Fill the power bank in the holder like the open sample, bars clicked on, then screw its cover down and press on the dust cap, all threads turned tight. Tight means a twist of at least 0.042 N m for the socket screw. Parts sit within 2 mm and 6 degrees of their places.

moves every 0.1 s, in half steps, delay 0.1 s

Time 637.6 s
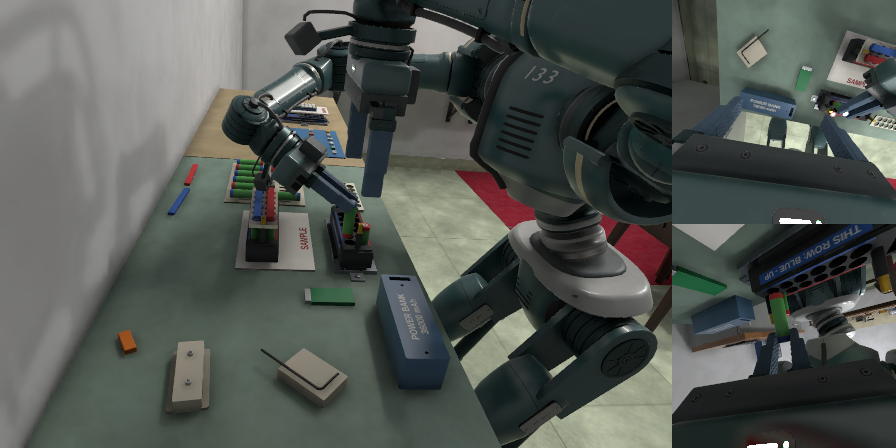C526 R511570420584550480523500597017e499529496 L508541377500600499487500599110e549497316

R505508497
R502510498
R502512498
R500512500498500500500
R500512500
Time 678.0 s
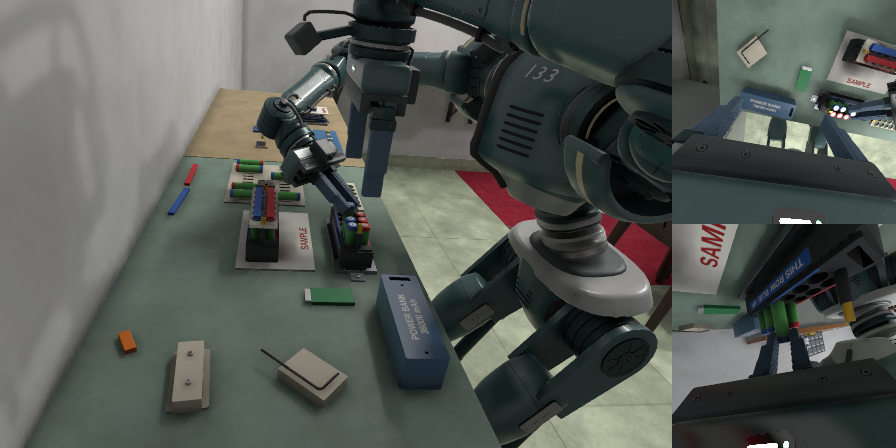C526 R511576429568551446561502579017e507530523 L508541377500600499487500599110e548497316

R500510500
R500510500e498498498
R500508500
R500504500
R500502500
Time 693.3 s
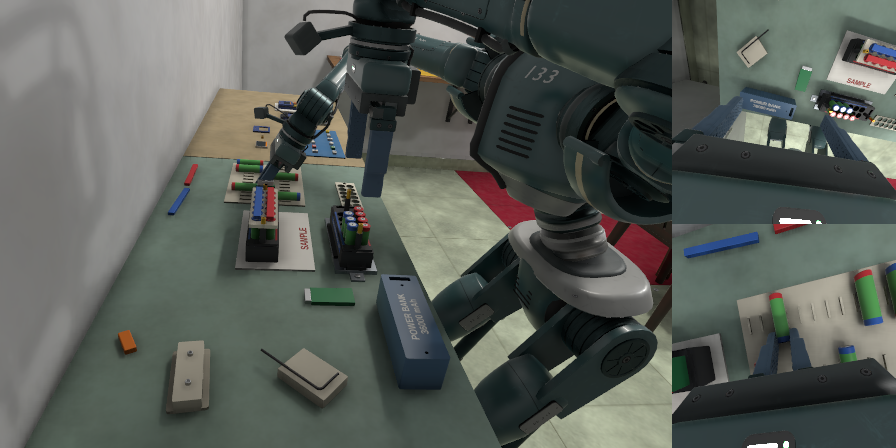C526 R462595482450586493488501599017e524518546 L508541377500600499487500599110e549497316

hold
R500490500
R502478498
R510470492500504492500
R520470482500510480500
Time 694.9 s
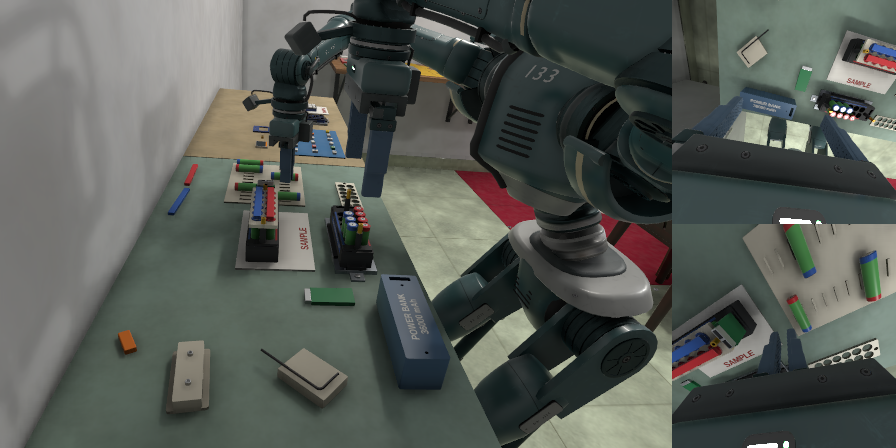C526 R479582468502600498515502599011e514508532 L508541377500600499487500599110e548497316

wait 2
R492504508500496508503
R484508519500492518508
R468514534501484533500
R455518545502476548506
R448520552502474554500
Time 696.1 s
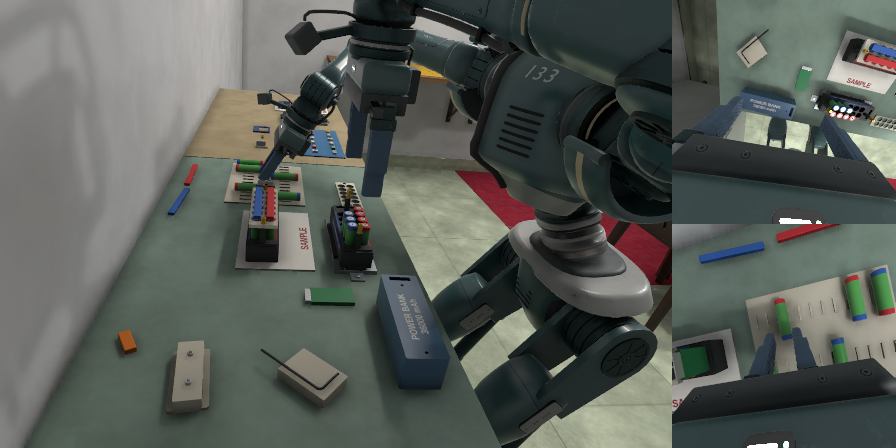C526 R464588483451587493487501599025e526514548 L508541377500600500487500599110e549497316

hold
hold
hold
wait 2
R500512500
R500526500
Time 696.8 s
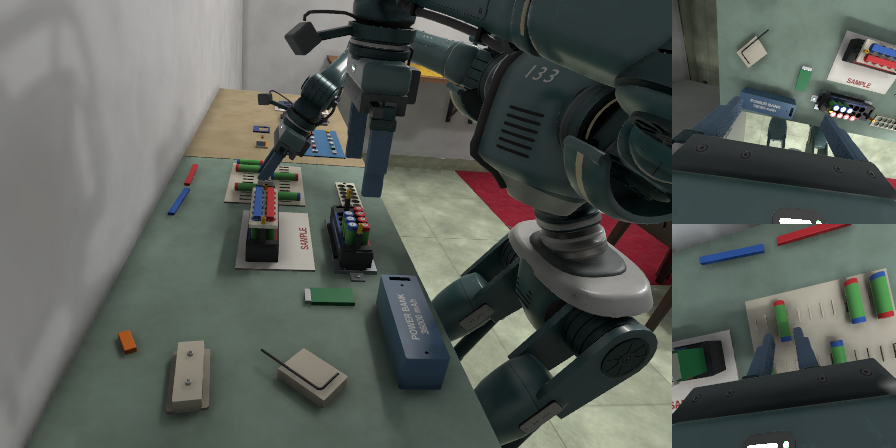C526 R464588483450586493487500599028e527515548 L508541377500600499487500599110e548497316

R500534500
R500532500
R502520500
R502506500e498496498
hold
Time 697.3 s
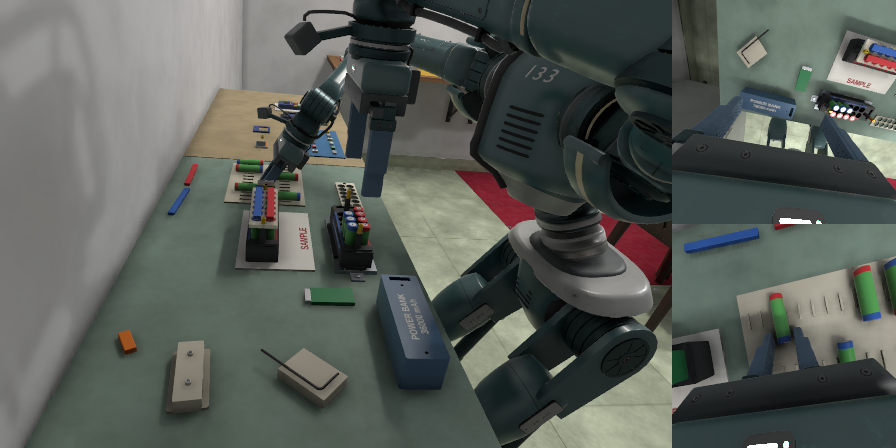C526 R464595483450586493487500599028e525518547 L508541377500600499487500599110e548497316

hold
hold
R500500500500500500483
hold
hold
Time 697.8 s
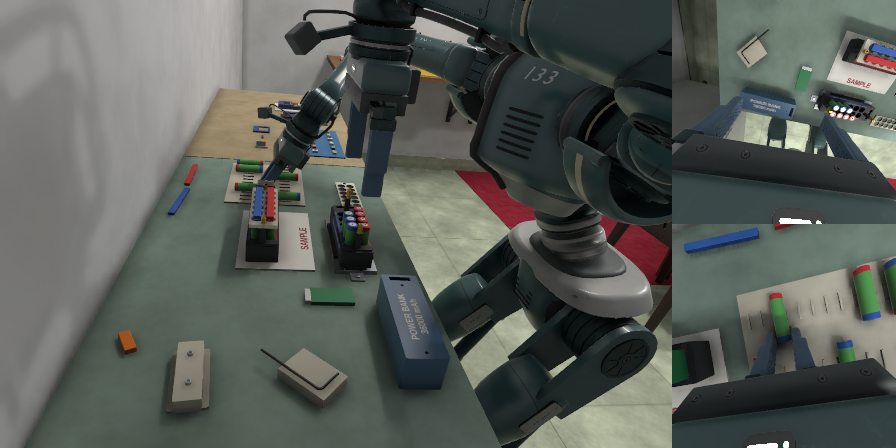C526 R464595483450586493487500599018e525517547 L508541377500600499487500599110e549497316

hold
hold
R500500500500500500493
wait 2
R500486500
R503474497499500496500
R513468487499506485500
R526470475500514473500
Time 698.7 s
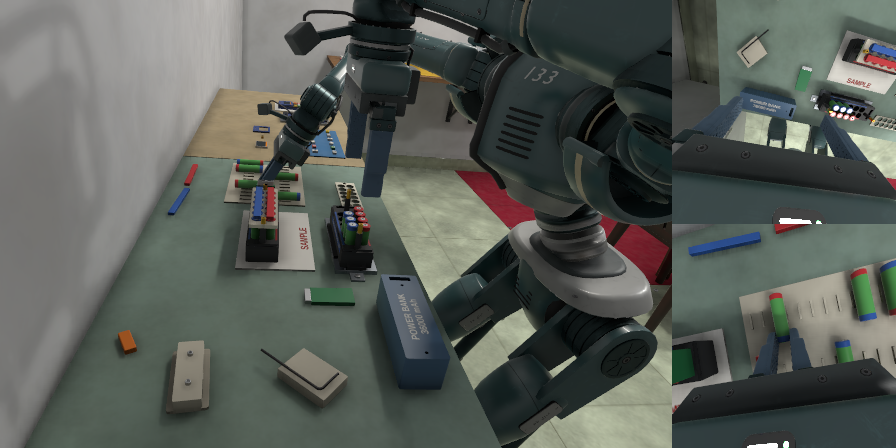C526 R464592482451587493487501599017e525516547 L508541377500600499487500599110e549497316

R544468459500524455500
R564466443499530438500
R575460429496534427500
R583454420491538420500
R585450414483538420500e464502449
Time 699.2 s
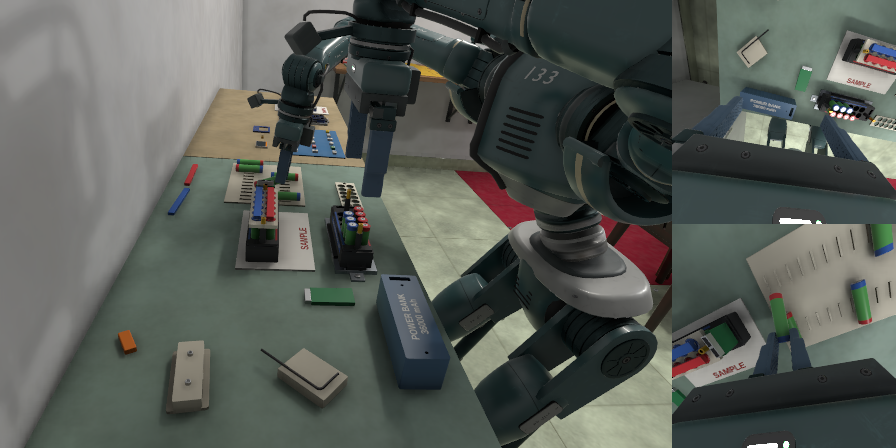C526 R478583470494600498511503599017e516509535 L508541377500600499487501599110e549497316

R584446410477540421500e472514461
R577446411472540424500e482528480
R572444414467538427500e489540493
R562450424467534437500
R549464437472528449500
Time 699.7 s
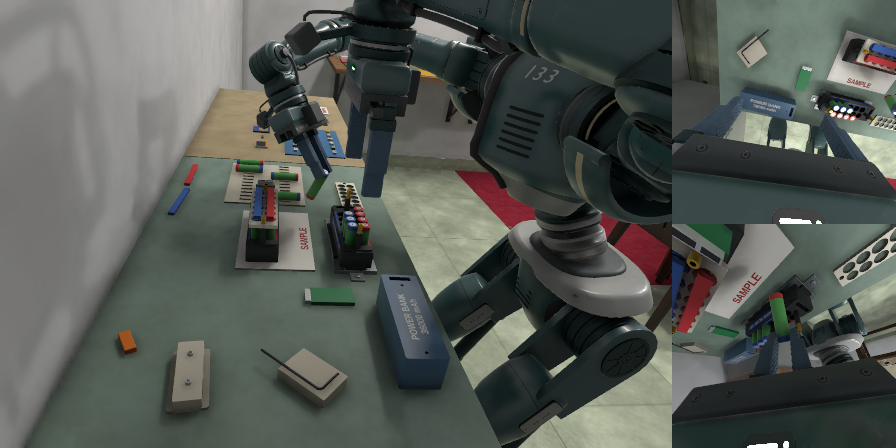C526 R500568446556577468547502588017e509513526 L508541377500600499487501599110e548497316

R535494454480520463500
R521520472487514477500
R509532486492508490500
R503532497
R500520500
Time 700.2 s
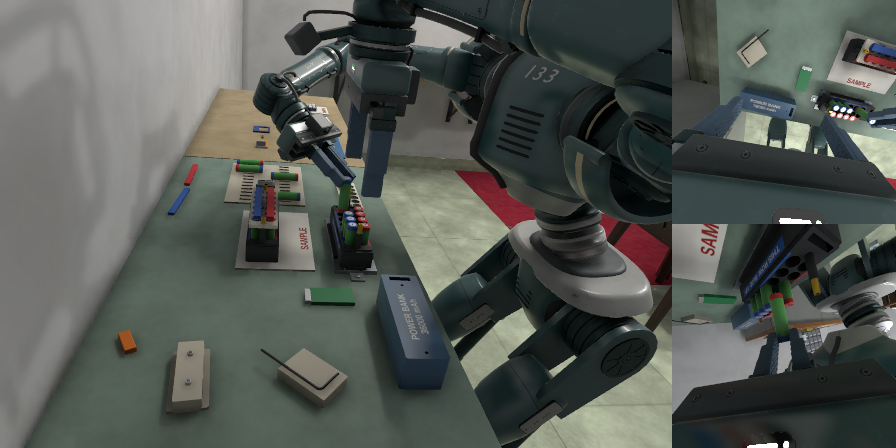C526 R508568435568550447562500579017e509524528 L508541377500600499487500599110e548497316

hold
hold
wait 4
R502500500
R502502498
R505504497
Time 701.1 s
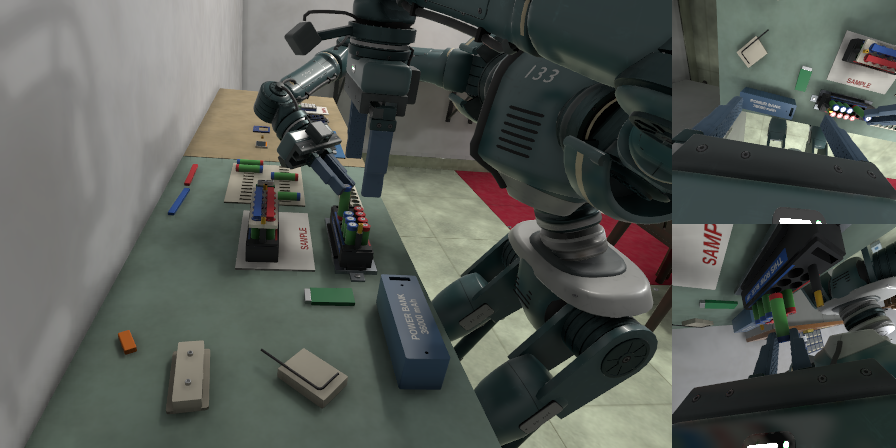C526 R508570435568550446562501579017e509525528 L508541377500600499487500599110e548497316

R507506495
R507508495
R505508497
R502508498
R500510498
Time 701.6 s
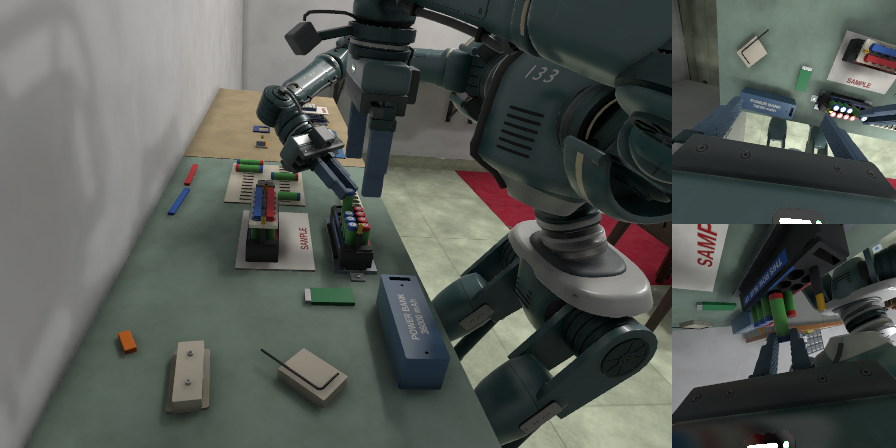C526 R510572434568550447562500579017e509526527 L508541377500600499487500599110e548497316

R500512500
R500512500
R500510500e498498498
R500510500
R500510500
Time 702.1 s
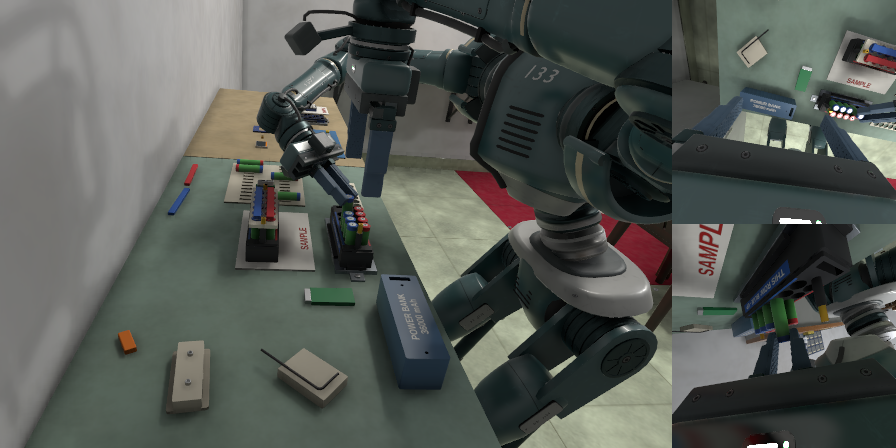C526 R510575434568550446562501579017e509527527 L508541377500600499487500599110e548497316

R500510500
R500510500
R500510500
R500510500
R500508500
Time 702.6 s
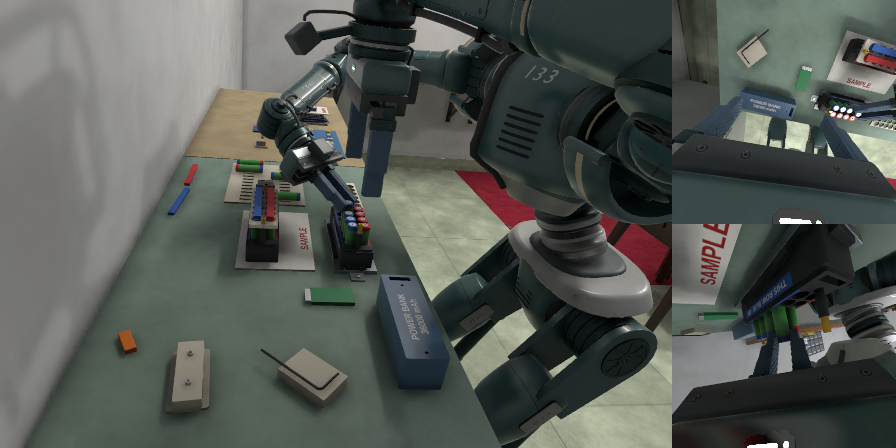C526 R510578434568550446562501579017e509528526 L508541377500600499487500599110e549497316

R500506500
hold
R500500500500500500510
R500500500500500500505
hold
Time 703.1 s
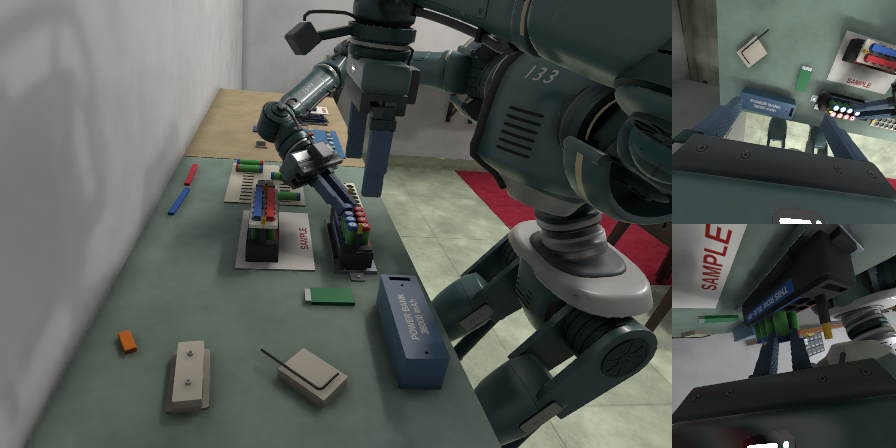C526 R510579434568550446562501579018e508529526 L508541377500600499487500599110e549497316

hold
hold
hold
R497490503
R492478507
R491474512503496505500
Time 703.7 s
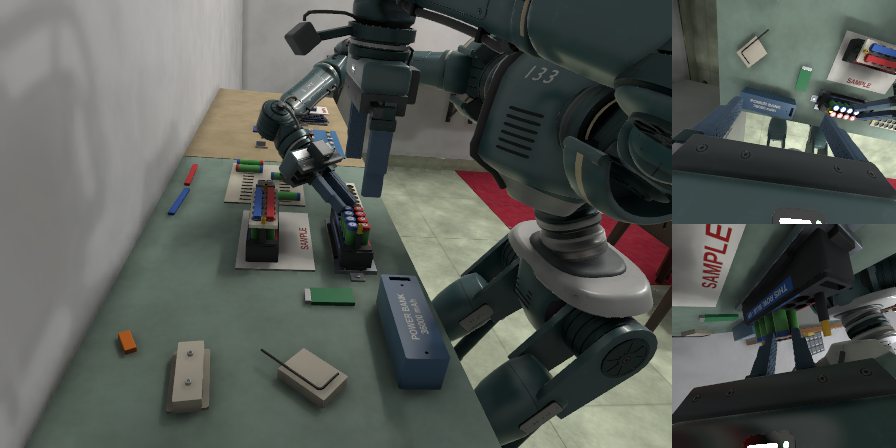C526 R509577435568550446562501579022e509529526 L508541377500600499487500599110e549497316

R491478521506494510500
R487494540512488519500
R480512563518480531500e508458512
R472524588525472544500
R464528605529468554503
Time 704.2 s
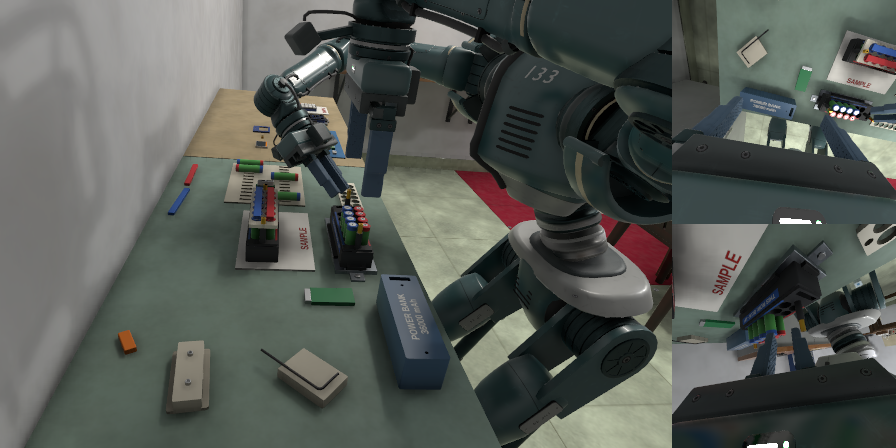C526 R505576446562568461552502586022e510521529 L508541377500600499487500599110e549497316

R457530618527466561500
R452530623526462567500e544462551
R448526622522462568500e556472562
R447524619517462569500e572492573
R448522613511464570500e590512584
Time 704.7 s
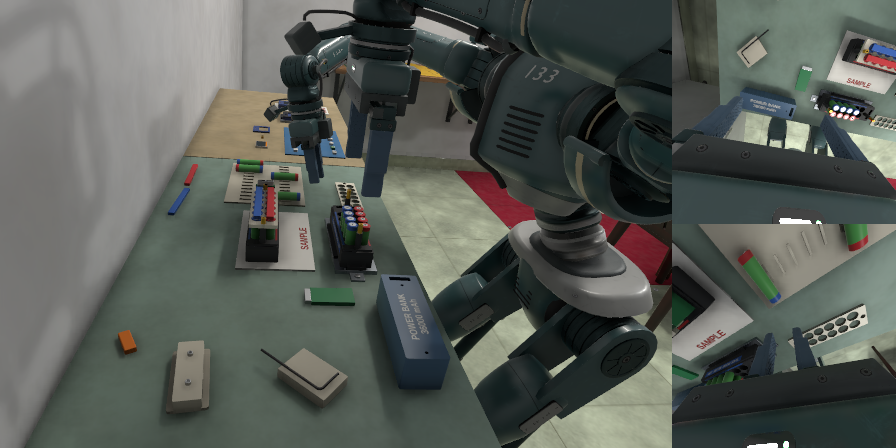C526 R493583478517598494519503598025e520512541 L508541377500600500487500599110e549497316

R453518602506466565500e599528579
R461512584504472554503
R470508563503478544500
R478506542502484529500
R488504526500490516500
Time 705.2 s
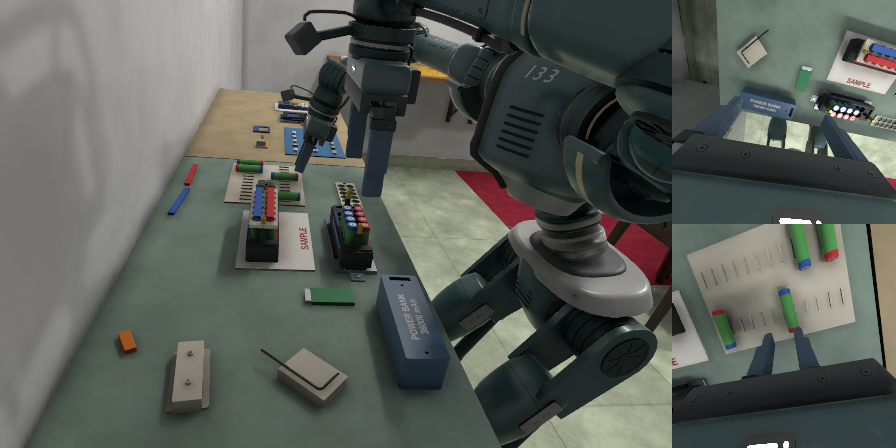C526 R482587501467594496491501600028e545518560 L508541377500600500487500599110e549497316

R493502513500496508500
hold
hold
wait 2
R500508500
R500516500500498500500
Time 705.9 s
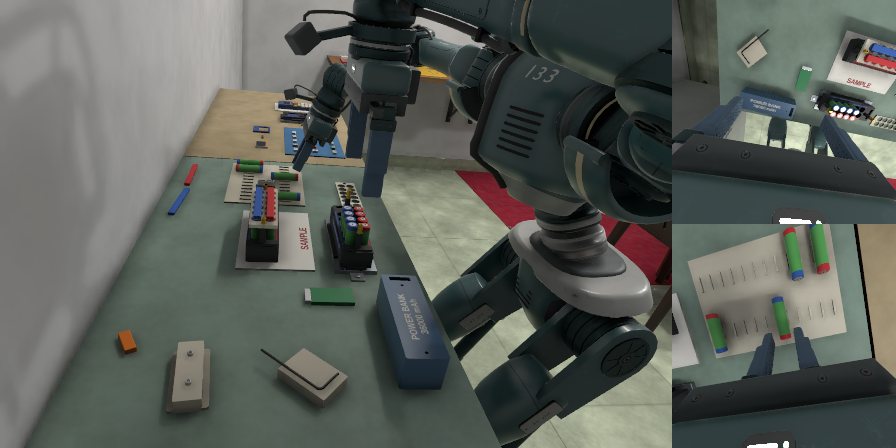C526 R481588503462592495488500599028e550520562 L508541377500600499487500599110e548497316

R500524500
R500528498
R500524500
R500518500
R500510500
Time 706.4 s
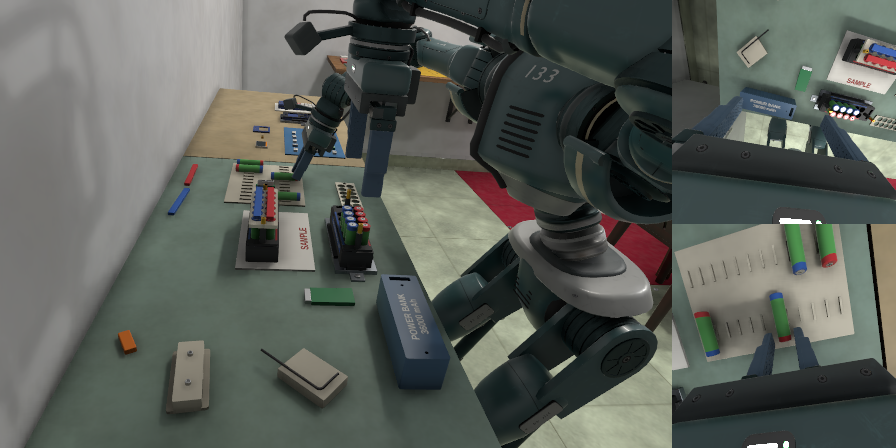C526 R481594503462593495487500599028e548521561 L508541377500600499487500599110e548497316

hold
hold
R500500500500500500483
hold
hold
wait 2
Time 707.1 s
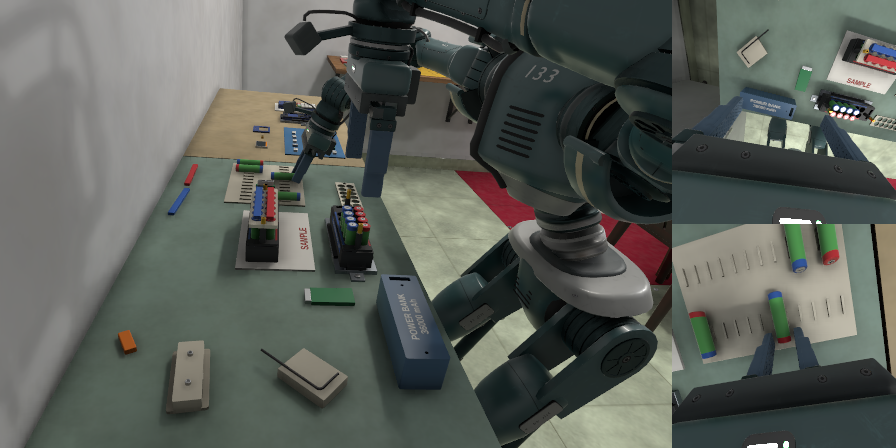C526 R481595503462592495487500599024e548521561 L508541377500600499487500599110e548497316

hold
hold
hold
R500488500500500500493
R500476498500502498500
R508470490500508492500
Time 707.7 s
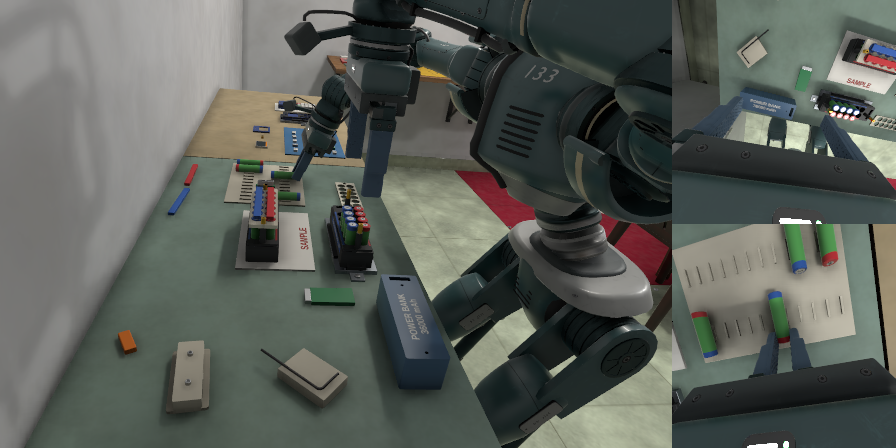C526 R481593503463593495488500599017e548521561 L508541377500600499487500599110e548497316

R515468477498514481500
R527468461497526469500
R538466447495536456500
R548462433491544447500
R552458421489548440500
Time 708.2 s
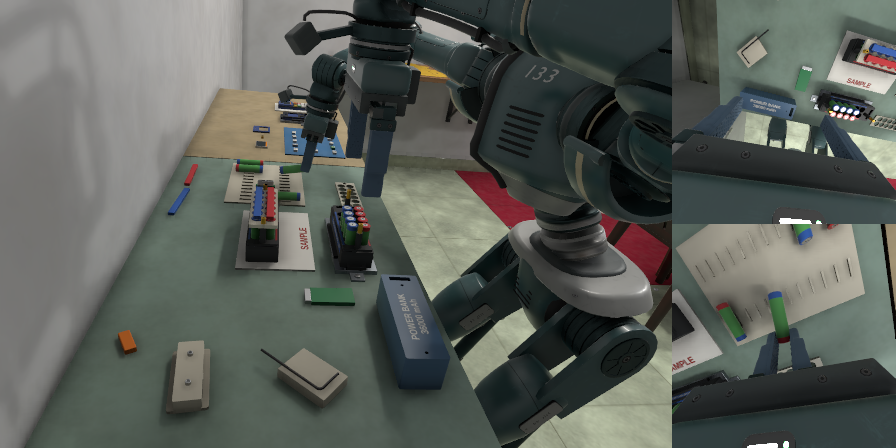C526 R488584494489599498511503599017e539516556 L508541377500600499487501599110e548497316

R556454416483550439500
R557450410475550439500e464488469
R553448409468550442500e481496484
R549448408465552445500
R547446406458552450500
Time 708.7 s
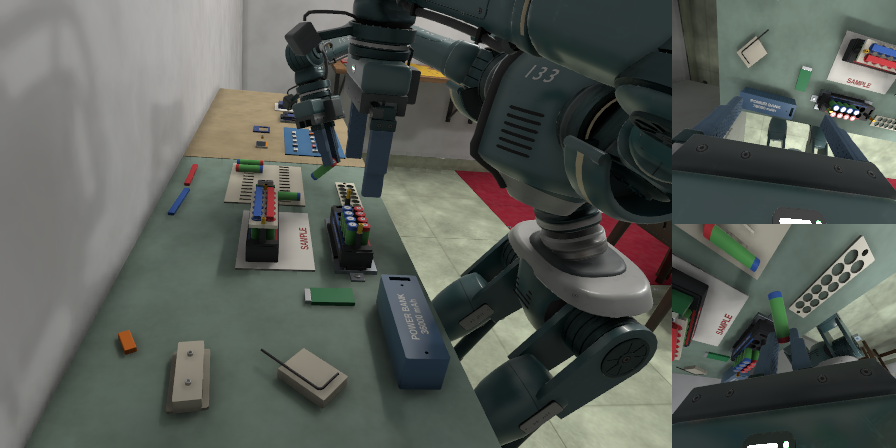C526 R503571470537588471557503582017e526512547 L508541377500600499487501599110e548497316

R543444407453552455500
R538448412453548461500
R531460423456544468500
R524486438462538475500e524528520
R516514454471530481500e515528514
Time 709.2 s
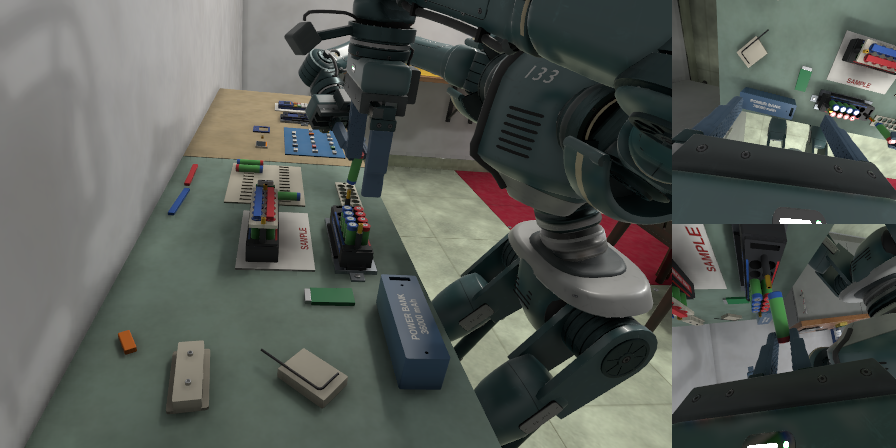C526 R513558447541551424587502549017e530519551 L508541377500600500487500599110e549497316

R510540472480518489500e505530505
R505554487489510495500e498528498
R501548494e497522497
R500532500
R502518500
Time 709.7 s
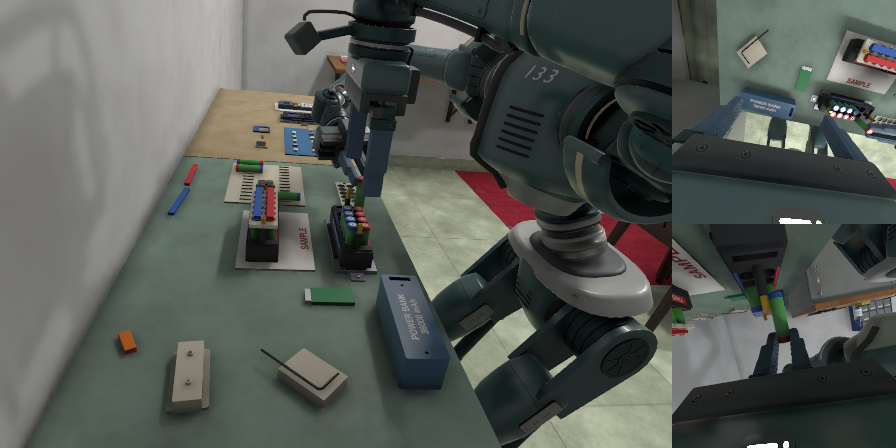C526 R515569441535537414593501538017e531526552 L508541377500600499487501599110e548497316

hold
hold
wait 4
R498500500
R497502497
R495504495
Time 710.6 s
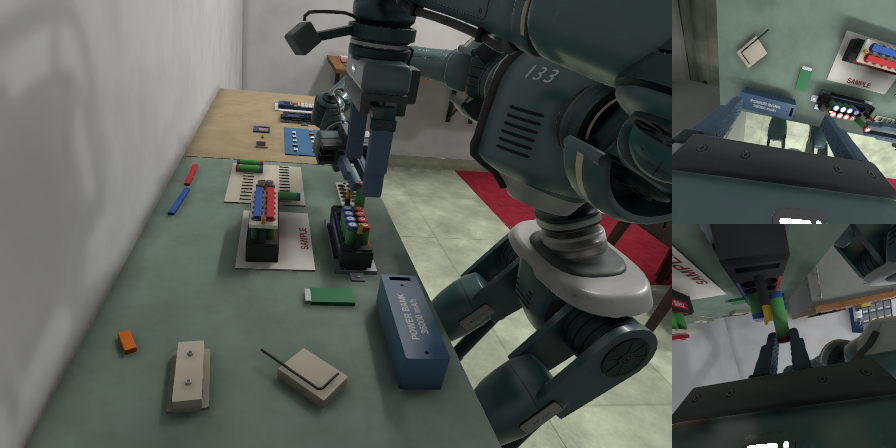C526 R515570441535538414593501538017e531527552 L508541377500600499487500599110e548497316

R493504494
R493506494
R497508497
R498508498498500500500
R500508500
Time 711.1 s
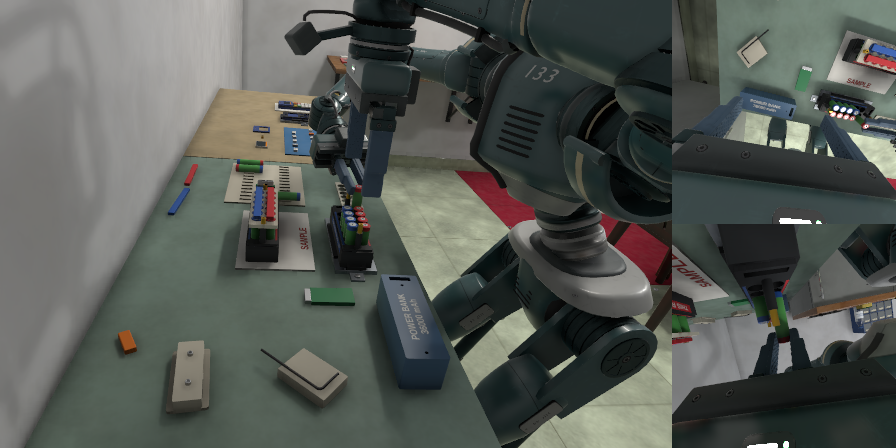C526 R514572440535537414593501538017e529528550 L508541377500600499487500599110e548497316

R500510500
R500512500
R500512500
R500510500
R500510500
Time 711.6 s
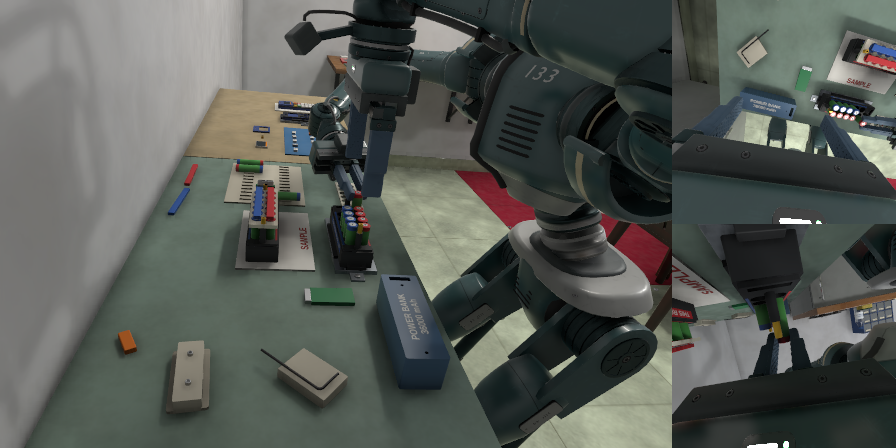C526 R514575440535537414593501538017e529530550 L508541377500600499487500599110e548497316

R500510500
R500510500
R500510500
R500510500
R500510500
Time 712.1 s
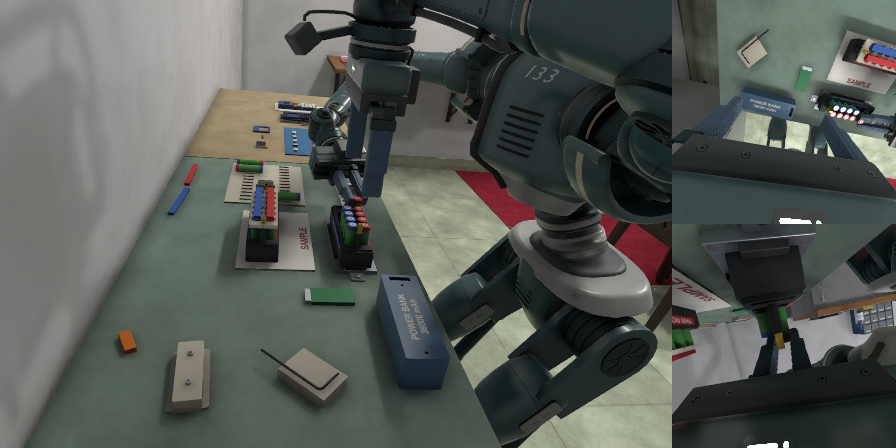C526 R514578440535537414593501538017e528531549 L508541377500600499487500599110e548497316

R500510500
R500508500
R500504500
R500502500
R500500500500500500510
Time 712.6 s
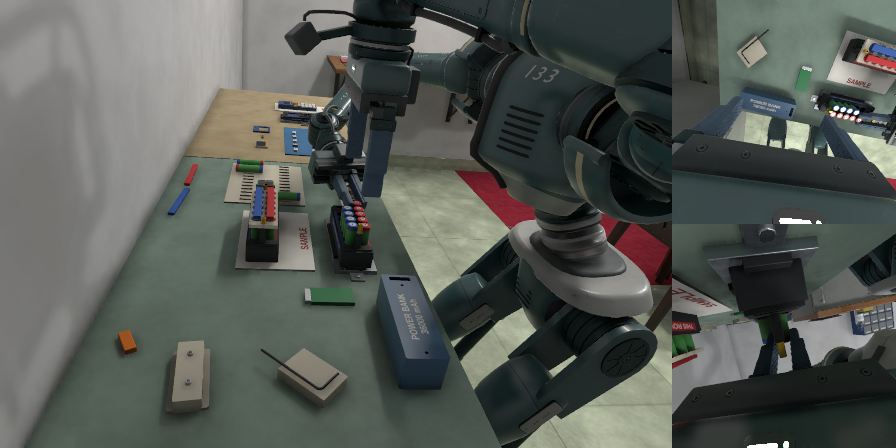C526 R514580440535537414593501538017e528532549 L508541377500600499487500599110e548497316

R500500500500500500505
hold
hold
hold
hold
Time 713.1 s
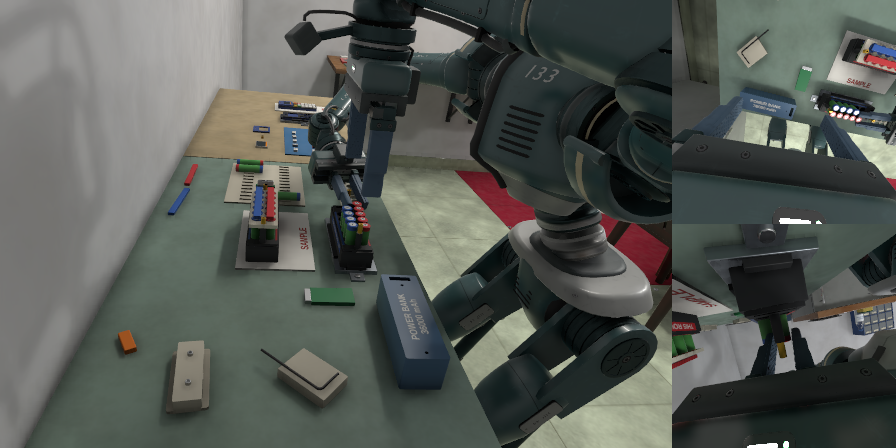C526 R514580440535537414593501538022e528532549 L508541377500600499487500599110e548497316

hold
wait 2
R497488505
R496474509502500500500
R493462513503498503500
R490458518509492506500
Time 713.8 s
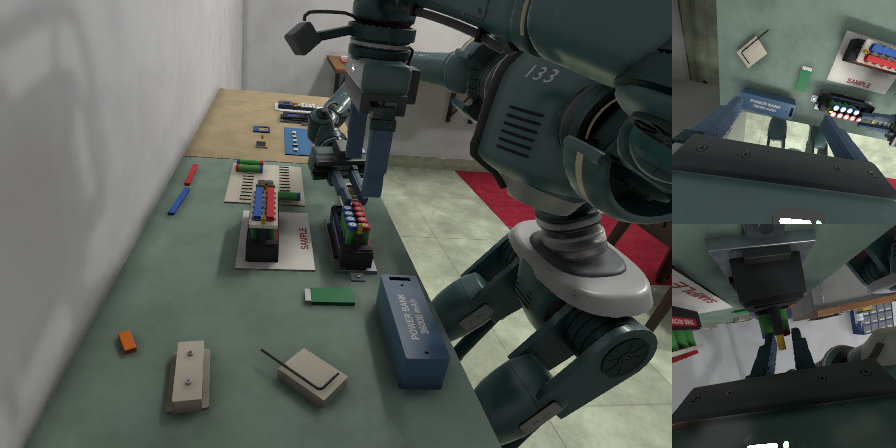C526 R513577441535537414593501538022e529531550 L508541377500600499487500599110e548497316

R480476533518482512500
R468500552529474519500e484458488 Le500500500
R455520572541464528500
R441528589549456538503
R432532602552450544500
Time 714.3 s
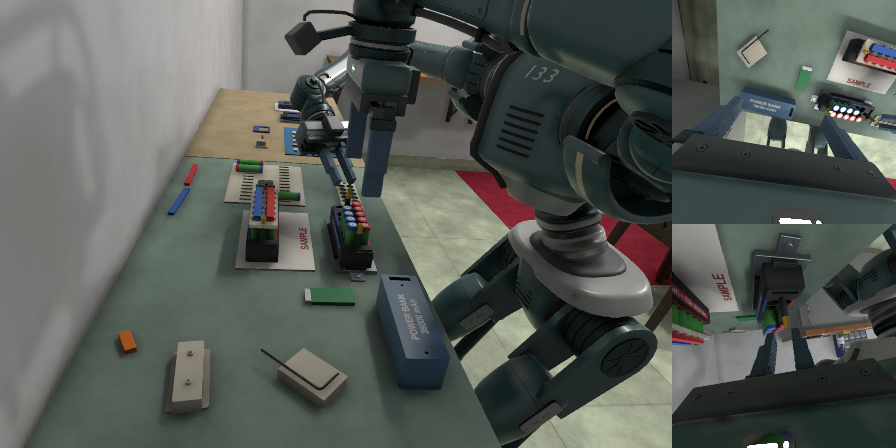C526 R506573452542560432583504555022e527521548 L508541377500600499487501599110e548497316

R425534606550448550500e480460477
R421532605547448557500e491464486
R419528605539448562500e504474499
R416526602533448565500
R414526600526450567500
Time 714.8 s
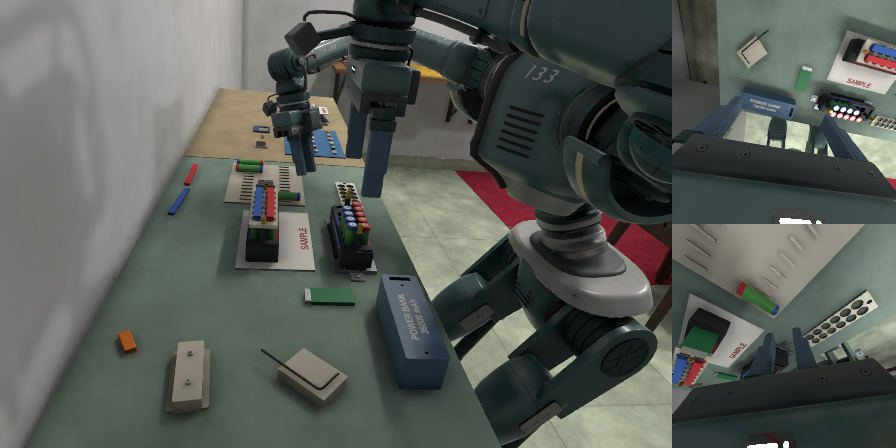C526 R486581480521596483547505588025e523512544 L508541377500600499487500599110e548497316

R413524595520450568500
R419518587514450567500
R431514571509456559500
R447512556506466546503
R463508537503476533500
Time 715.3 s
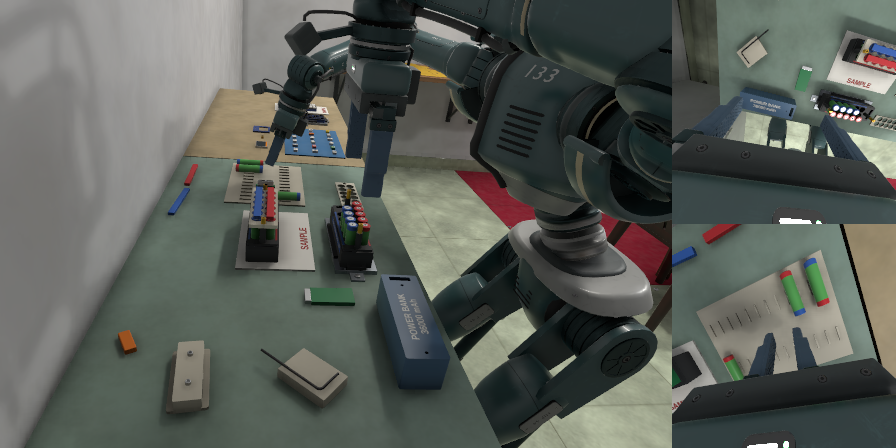C526 R464586504465594497501503600025e537516555 L508541377500600500487500599110e548497316

R477504521502484521500
R490502510
hold
hold
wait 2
R500508498500500502500
